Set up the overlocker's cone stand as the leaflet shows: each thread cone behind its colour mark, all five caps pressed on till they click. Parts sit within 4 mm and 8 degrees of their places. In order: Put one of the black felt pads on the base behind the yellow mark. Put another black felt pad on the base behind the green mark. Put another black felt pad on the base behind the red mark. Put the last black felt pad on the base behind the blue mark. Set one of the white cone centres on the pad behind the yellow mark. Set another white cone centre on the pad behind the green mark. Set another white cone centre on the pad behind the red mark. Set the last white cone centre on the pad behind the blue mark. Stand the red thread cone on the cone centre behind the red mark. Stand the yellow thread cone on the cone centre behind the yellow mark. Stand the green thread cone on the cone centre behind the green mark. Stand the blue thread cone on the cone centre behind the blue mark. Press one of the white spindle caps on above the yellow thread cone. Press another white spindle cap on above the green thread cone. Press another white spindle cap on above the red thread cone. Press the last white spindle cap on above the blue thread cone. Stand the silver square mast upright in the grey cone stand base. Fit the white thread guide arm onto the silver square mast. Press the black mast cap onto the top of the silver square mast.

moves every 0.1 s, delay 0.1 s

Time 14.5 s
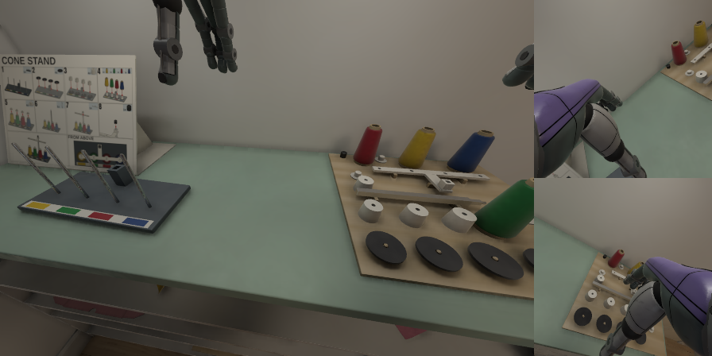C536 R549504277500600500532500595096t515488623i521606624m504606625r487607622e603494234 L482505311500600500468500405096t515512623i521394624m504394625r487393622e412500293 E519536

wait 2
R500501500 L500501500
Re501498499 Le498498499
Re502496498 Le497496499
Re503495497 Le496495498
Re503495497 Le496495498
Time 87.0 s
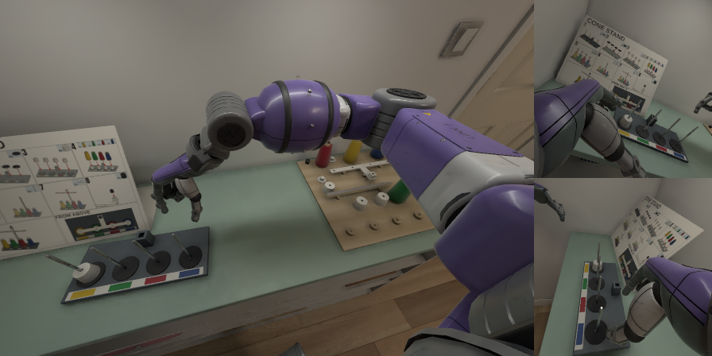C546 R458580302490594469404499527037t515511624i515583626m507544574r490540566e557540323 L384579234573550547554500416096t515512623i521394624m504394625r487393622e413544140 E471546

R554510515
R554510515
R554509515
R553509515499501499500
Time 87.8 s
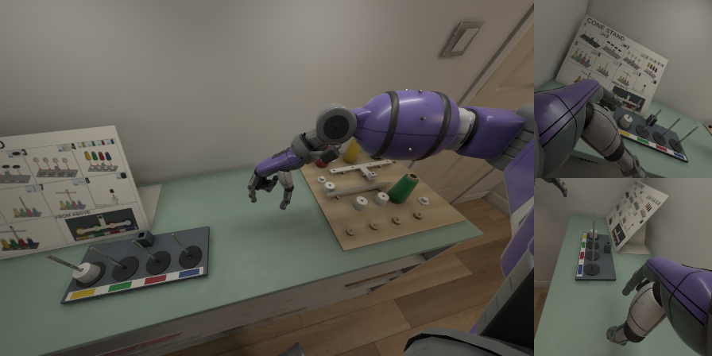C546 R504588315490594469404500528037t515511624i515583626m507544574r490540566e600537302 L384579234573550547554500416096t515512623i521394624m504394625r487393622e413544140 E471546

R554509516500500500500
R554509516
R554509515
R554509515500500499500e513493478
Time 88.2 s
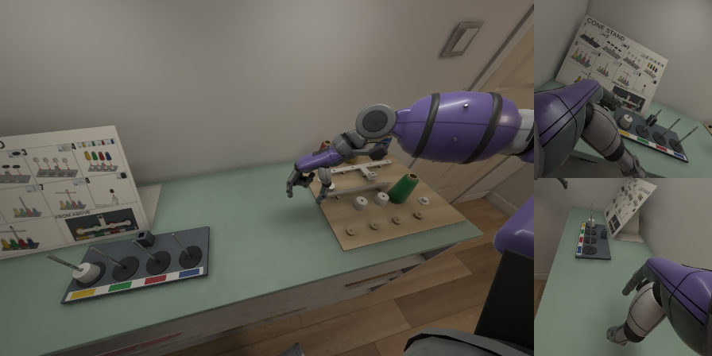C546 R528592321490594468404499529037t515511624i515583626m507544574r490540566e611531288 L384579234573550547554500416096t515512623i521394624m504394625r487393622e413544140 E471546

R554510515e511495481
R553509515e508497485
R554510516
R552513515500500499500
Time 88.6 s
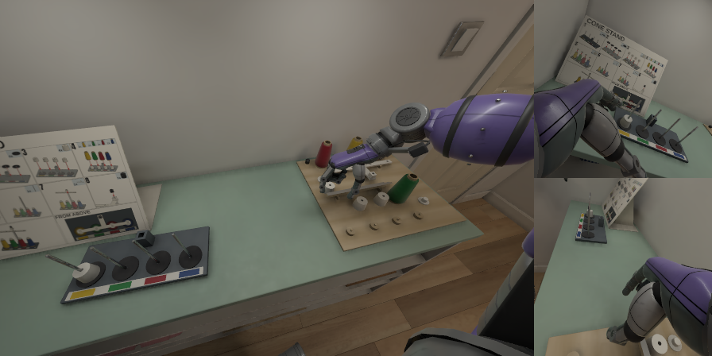C546 R551595328490594469404499529037t515511624i515583626m507544574r490540566e616528280 L384579234573550547554500416096t515512623i521394624m504394625r487393622e413544140 E471546

R552515515
R548517514
R536519510
R522518506
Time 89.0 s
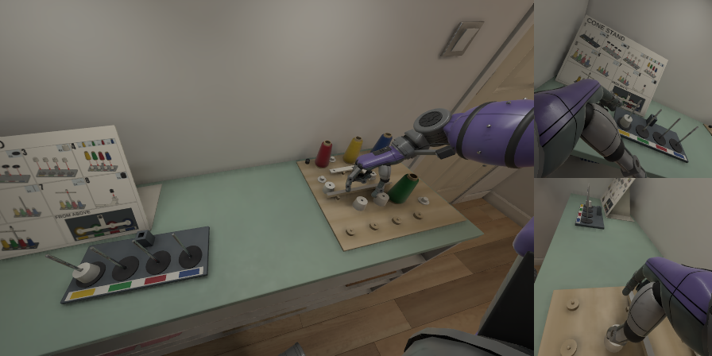C546 R570601333490595469404500529037t515511624i515583626m507544574r490540566e616528279 L384579234573550547554500416096t515512623i521394624m504394625r487393622e413544140 E471546

R509511503
R503504501
R500500500500501500500
hold
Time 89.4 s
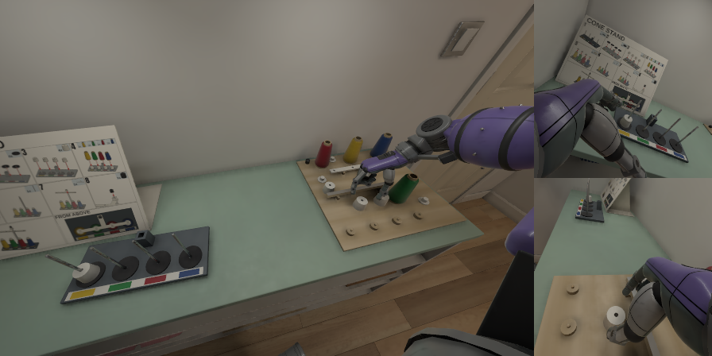C546 R577606335490595469404500529037t515511624i515583626m507544574r490540566e615529281 L384579234573550547554500416096t515512623i521394624m504394625r487393622e413544140 E471546

hold
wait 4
R500500499
hold
hold
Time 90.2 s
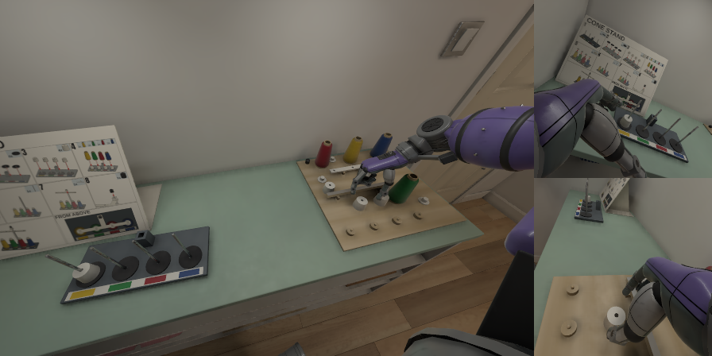C546 R576606334490594469405500530037t515511624i515583626m507544574r490540566e616529281 L384579234573550547554500416096t515512623i521394624m504394625r487393622e413544140 E471546

hold
R499509500t500505500i500496499
R499517500
R500519500i500495500
R500516500t500504500i500495500
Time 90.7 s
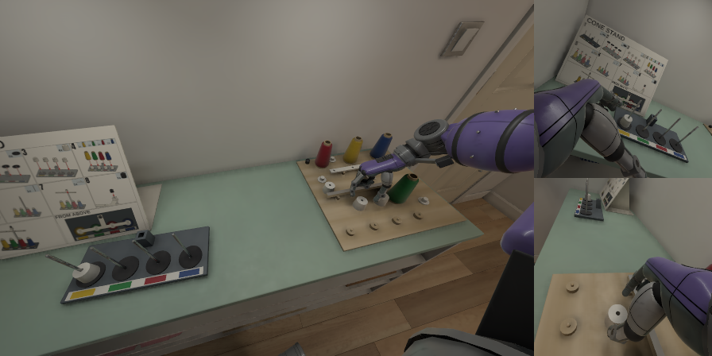C546 R576609334490594469405500530032t515514624i515580625m507544574r490540566e615530282 L384579234573550547554500416096t515512623i521394624m504394625r487393622e413544140 E471546

R500509500i500495500
R500503500t500504500i500495500
Rt500504500i500496500
Rt500504500i500496500
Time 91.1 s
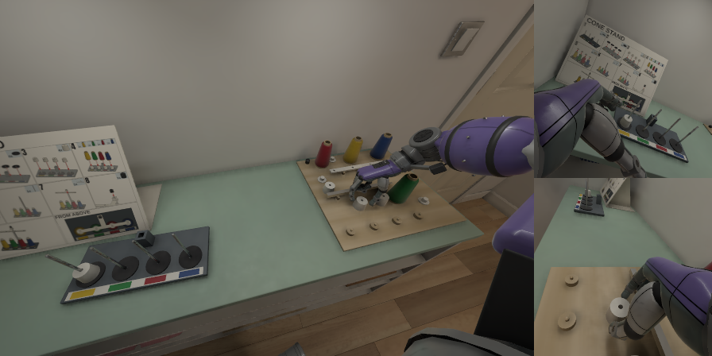C546 R576614334490594469405500530025t515518624i515574625m507544574r490540566e614531284 L384579234573550547554500416096t515512623i521394624m504394625r487393622e413544140 E471546

Rt500504500i500496500
Rt500504500i500496500
Rt500504500i500496500
Rt500501500i500499500
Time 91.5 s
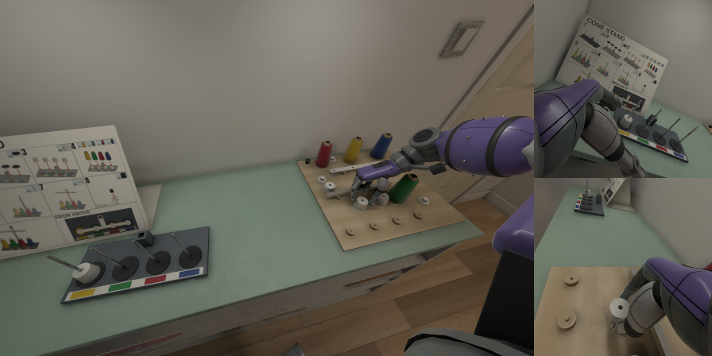C546 R576614334490594469405500530019t515523624i515570625m507544574r490540566e614531284 L384579234573550547554500416096t515512623i521394624m504394625r487393622e413544140 E471546

Rt500504499i501495499m500500499r500500499
Rt500509498i501491498m500500497r500500497
R500498500t501511497i502489497
R500491500t501510498i501490498m500500497r500500497
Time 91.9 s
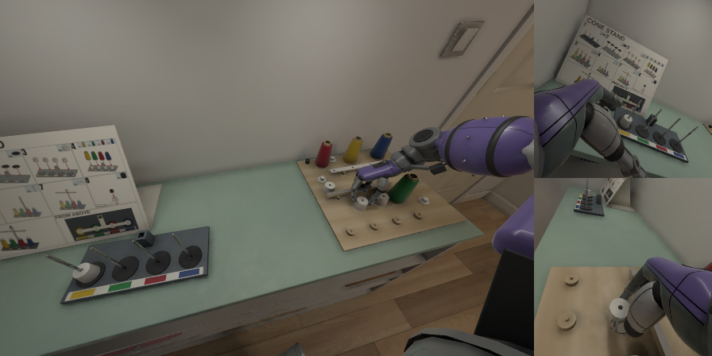C546 R576614334490594469405500530017t515524624i515568625m507544572r490540564e614531284 L384579234573550547554500416096t515512623i521394624m504394625r487393622e413544140 E471546

R497482499500499500500t501511498i501489498m500500497r500500497
R485477495m500500497
R470476491m500500497r500500497e506496489
R459479488
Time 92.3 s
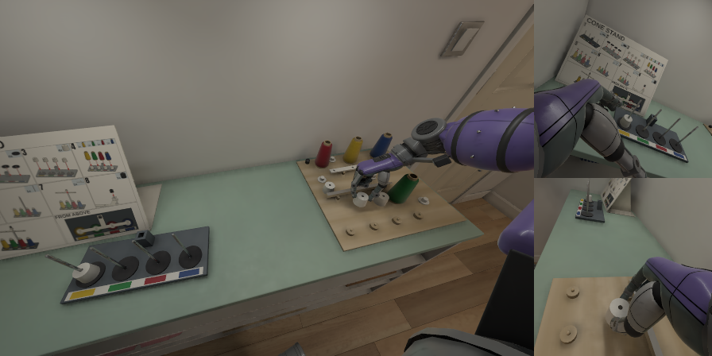C546 R572606333490595469404500529016t515525624i515568625m507544568r490540560e615529281 L384579234573550547554500416096t515512623i521394624m504394625r487393622e413544140 E471546

R453483486m500500497r500501497
R450486485
R450487485m500500497
R450488485500499500500m500501498r500501499
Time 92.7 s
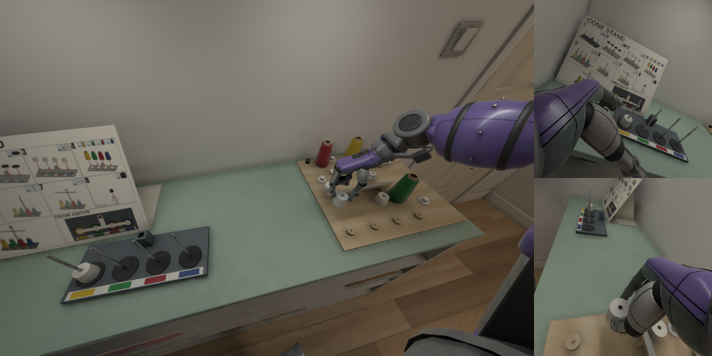C546 R551599327491595469404500529016t515525624i515568625m507544565r490541557e616528279 L384579234573550547554500416096t515512623i521394624m504394625r487393622e413544139 E471546

R448488485
R450488486
R449488485r500501499
R449488485500500501500
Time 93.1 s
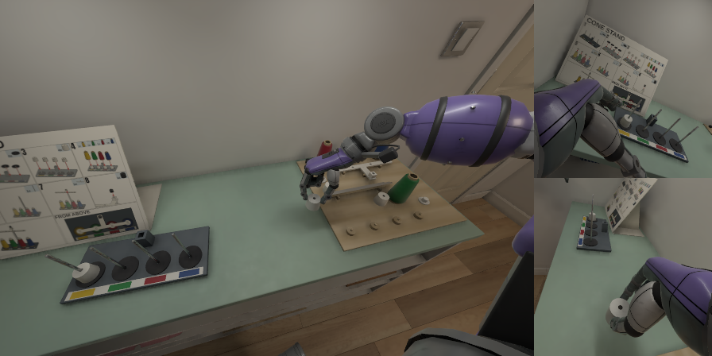C546 R532594322492595469404501528016t515525624i515568625m507545563r490542556e613530285 L384579234573550547554500416096t515512623i521394624m504394625r487393622e413544139 E471546

R450488485
R450488485e477508529
R449488485
R449488486500499500500
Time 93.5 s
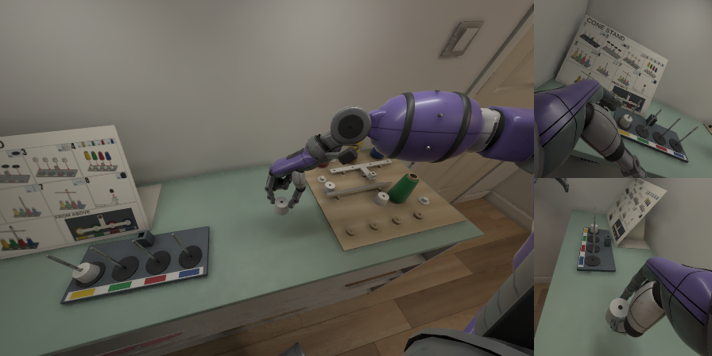C546 R507588315491595469404500528016t515525624i515568625m507545563r490543556e605534297 L384579234573550547554500416096t515512623i521394624m504394625r487393622e413544140 E471546

R449489484
R450488485
R449488485500500501500e456503529
R450488486e453500526
